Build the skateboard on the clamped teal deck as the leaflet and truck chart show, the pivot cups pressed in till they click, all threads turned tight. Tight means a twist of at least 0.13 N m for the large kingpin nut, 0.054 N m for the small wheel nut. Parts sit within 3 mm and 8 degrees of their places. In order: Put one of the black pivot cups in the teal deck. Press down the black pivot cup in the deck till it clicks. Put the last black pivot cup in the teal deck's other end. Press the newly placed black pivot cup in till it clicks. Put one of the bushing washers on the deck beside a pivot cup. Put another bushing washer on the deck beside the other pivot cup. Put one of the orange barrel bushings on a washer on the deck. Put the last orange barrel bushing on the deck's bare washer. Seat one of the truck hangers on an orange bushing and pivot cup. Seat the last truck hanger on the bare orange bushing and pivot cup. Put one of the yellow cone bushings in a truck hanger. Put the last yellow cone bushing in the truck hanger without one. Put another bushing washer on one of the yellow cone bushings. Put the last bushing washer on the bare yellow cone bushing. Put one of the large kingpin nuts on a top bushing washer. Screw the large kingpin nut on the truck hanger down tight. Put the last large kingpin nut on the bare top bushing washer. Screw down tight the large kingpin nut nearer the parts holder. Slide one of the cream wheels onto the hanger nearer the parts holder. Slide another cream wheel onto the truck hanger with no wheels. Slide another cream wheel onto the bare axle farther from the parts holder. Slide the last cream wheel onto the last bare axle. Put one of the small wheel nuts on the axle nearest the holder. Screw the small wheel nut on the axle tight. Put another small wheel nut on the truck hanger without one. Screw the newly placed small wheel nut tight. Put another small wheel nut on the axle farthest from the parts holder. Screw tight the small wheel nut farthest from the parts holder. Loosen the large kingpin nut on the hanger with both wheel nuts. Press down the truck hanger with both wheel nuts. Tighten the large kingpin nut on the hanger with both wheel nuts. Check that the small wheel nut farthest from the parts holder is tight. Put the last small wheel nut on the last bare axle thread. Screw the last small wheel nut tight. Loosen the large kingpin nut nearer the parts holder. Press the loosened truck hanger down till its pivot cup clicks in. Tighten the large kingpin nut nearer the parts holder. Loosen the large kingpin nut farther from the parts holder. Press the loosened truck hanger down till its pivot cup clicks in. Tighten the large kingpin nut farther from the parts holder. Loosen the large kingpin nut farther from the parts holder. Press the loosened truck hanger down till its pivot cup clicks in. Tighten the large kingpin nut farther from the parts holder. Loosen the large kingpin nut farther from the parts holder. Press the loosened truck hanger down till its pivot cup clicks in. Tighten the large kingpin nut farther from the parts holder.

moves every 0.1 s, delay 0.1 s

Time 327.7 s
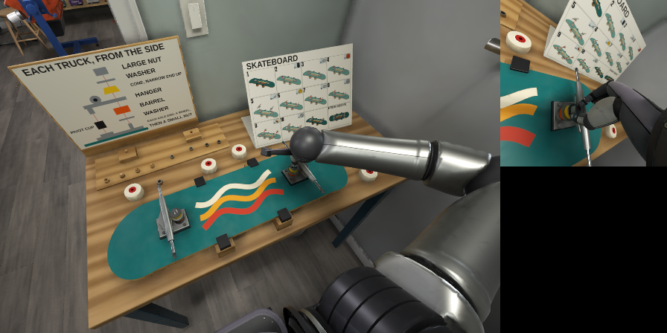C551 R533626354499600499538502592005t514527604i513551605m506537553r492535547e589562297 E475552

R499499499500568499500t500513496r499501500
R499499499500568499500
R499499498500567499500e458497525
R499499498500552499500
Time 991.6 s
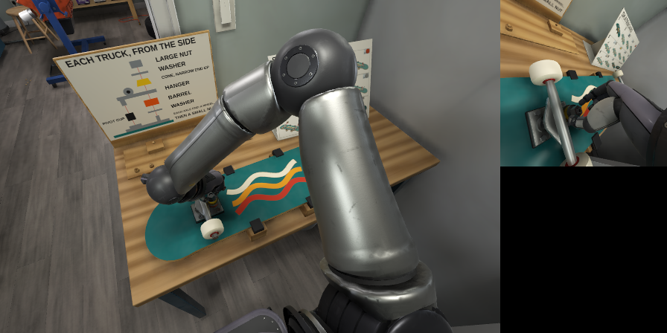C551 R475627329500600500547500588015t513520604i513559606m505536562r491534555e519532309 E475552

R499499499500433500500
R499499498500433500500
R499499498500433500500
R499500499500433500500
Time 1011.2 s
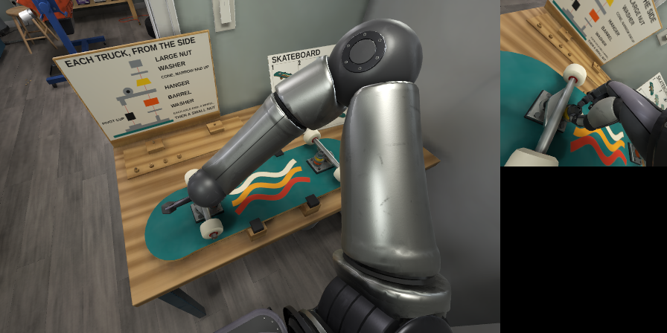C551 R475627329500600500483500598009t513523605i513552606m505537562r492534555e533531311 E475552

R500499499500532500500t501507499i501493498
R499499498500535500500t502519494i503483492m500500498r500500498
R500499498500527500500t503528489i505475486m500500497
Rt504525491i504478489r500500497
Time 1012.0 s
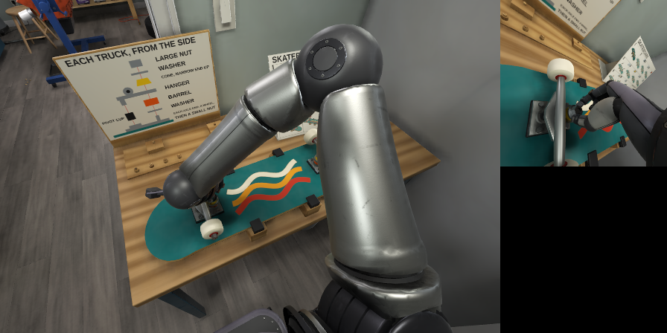C551 R475627328500600499526501597006t510525604i515549605m505537558r492534552e525532310 E475552

R500499498500501499500t508526489i503475487r500500498
R500499499500503499500t509528487i504473485m500500498r500500498
R500499499500505500500m500500498r500501498
R500499499501506500500m500500498r500501498
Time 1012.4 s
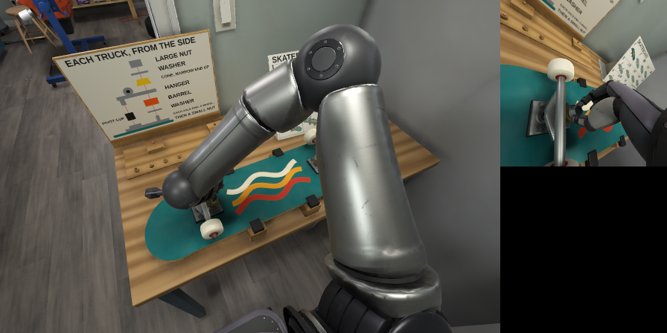C551 R475627328500600499527501596005t509526604i515549605m505537555r492534550e524532310 E475552

R500499499501505500500t510528487
hold
R500499498500502500500t511528487i504474486m500501499r500501499
hold
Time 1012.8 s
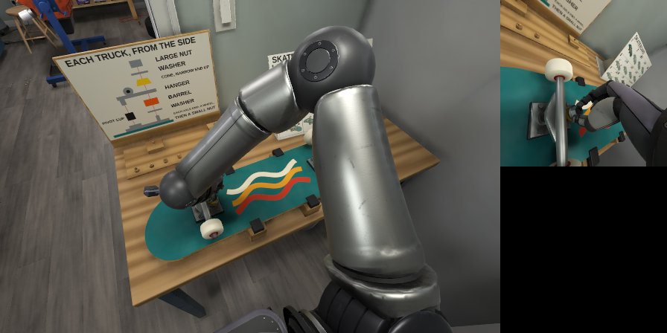C551 R475627329500600500532500595005t509526604i514549605m505537554r492535548e523532310 E475552

hold
Rt512528487
hold
R501499499500504500500
R501499499500507500500t513529487
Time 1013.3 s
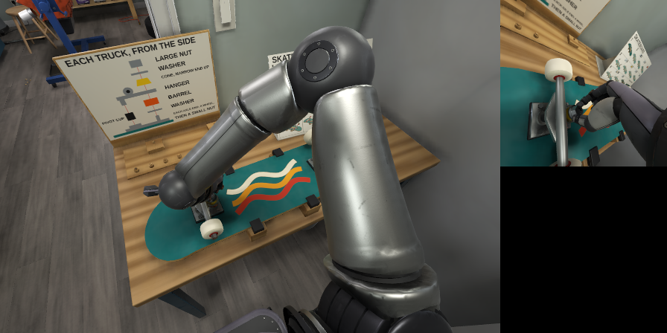C551 R475627328500600500533500595005t509526604i514549605m505538553r492536547e523532310 E475552

R500499499500510500500
R500499498500510500500
R500499498500508500500t514529486
hold
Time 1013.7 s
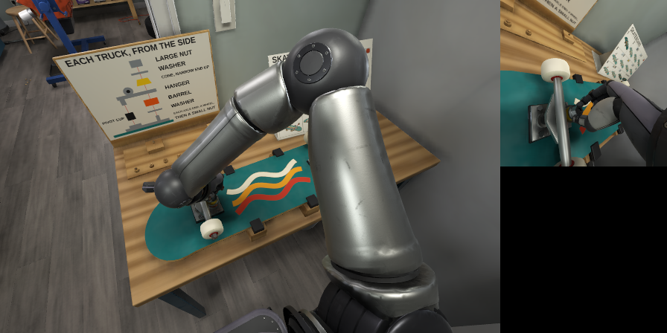C551 R475627328500600500542500591005t508526604i515549605m505538553r492536547e522533310 E475552

hold
Rt516529486i504474486
hold
hold
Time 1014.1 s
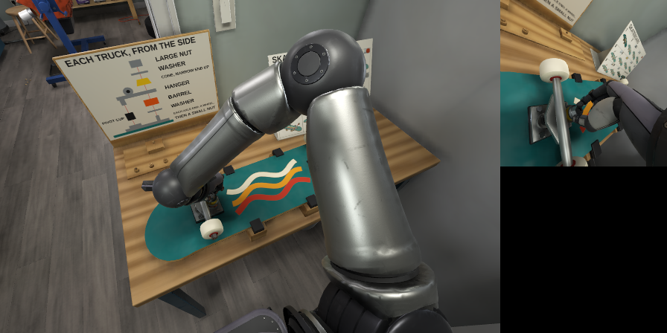C551 R475627328500600500544500590005t508526604i515549605m505538553r492536547e521533310 E475552

R500499498500503500500
R500499499500505500500t517530485
R500499499500506500500
R500499498500506500500
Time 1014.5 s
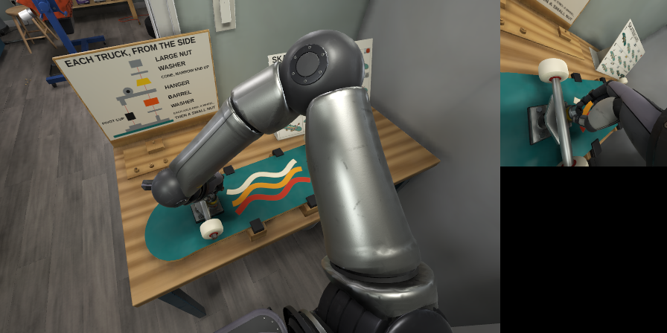C551 R475627328500600500546500589005t508526604i515549605m505538553r492536547e521533310 E475552

hold
hold
Rt505524488
Rt492504500i505477487
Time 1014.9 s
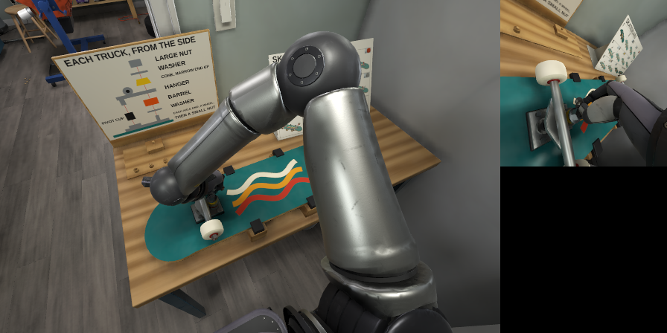C552 R475628329500600500550500587000t525551593i514543603m505538553r492536547e520533309 E475552

R499497492t491500503
Rt492500502
Rt493501500
Ri505477487
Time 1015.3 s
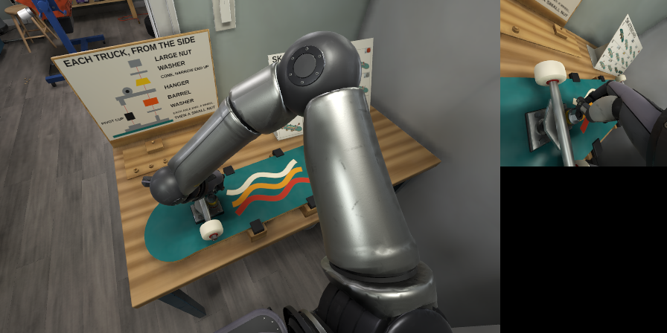C552 R475627329500600500550500586000t523551594i514543603m505538553r492536547e520533309 E475552

hold
R499498493500498500500t495500501i505479488
R499498493500494500500t494490505i502491494m500499503r500499502
R499498493499489500500t492475510i499509500m500497505r500499504
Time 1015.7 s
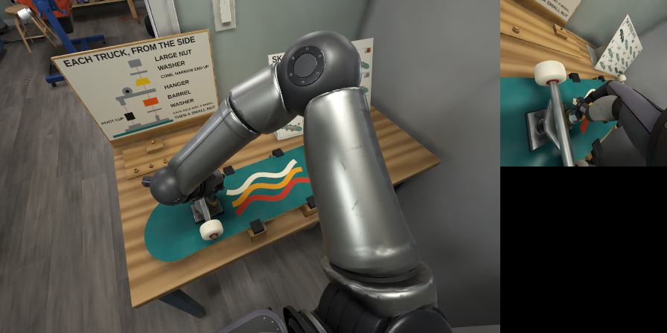C552 R475627329500600500550500587000t523551595i514543604m505538553r492536547e520533309 E475552

R499498493499486500500t491470511i498517501m500499508r500497506
R500498494500485500500t492471509i498518501r500498506
R500499495500486500500t490469507i498512501r500499505
R500499493500488500500t489465506i499504500m500500502
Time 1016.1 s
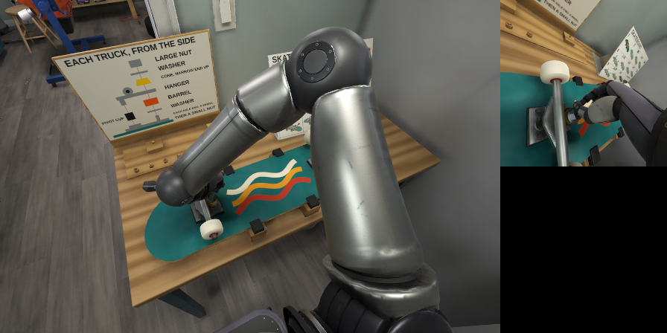C551 R475627329500600500537500593000t522542599i512560605m506537560r492533554e522532309 E475552

R499499492499492499500t486462505
R500499490499495499500t484459504i500499500m500500501
R500499489t483456503
Rt482455502
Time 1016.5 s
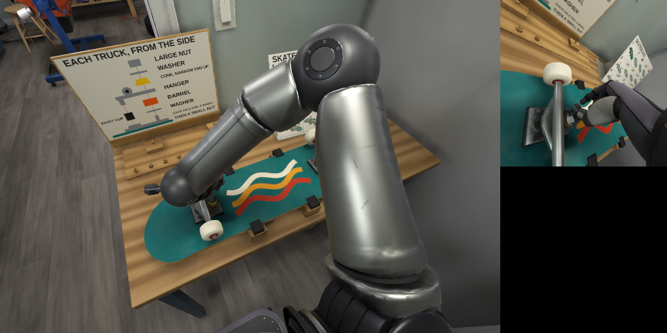C552 R475627329500600500529500596000t520538599i512561605m506536562r492533556e524532308 E475552

Rt482455502
Rt483455502
R501500486499494500500t490473505i501501500
R501500486499481500500t494490503i502490498m500500499r500501499
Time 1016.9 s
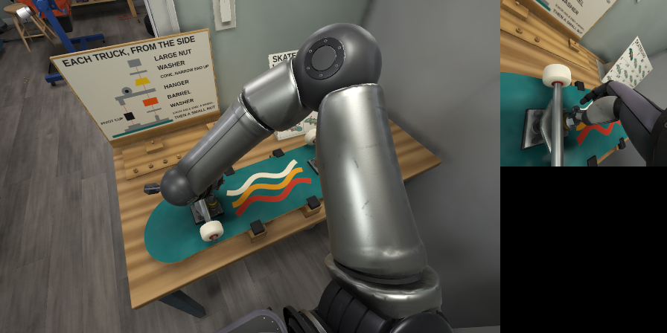C552 R475626329500600501529499596001t519536601i512561605m506537562r492533556e524531308 E475552

R501501486499468500500t496505498i503476493m500500497r500500497
R501500489499459499500t497511494i505468487
R501499492499461499500t491474507i499507502m500500502r500500501
R501500496499473500500t490468508m500500502
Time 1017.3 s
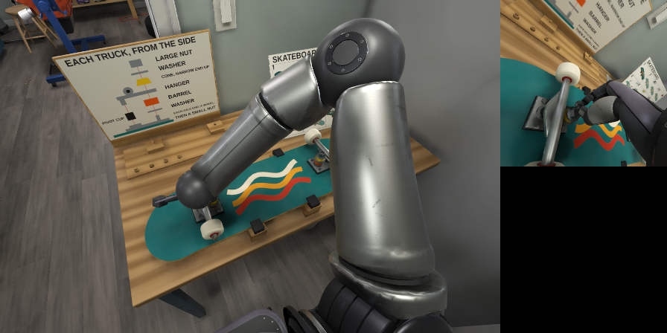C551 R475626329500600500496500600000t520544597i514548602m506537559r492534553e529530310 E475552

Rt492473508i498513503
Rt494474506i499506501m500500501
Rt495476504
Rt495474504
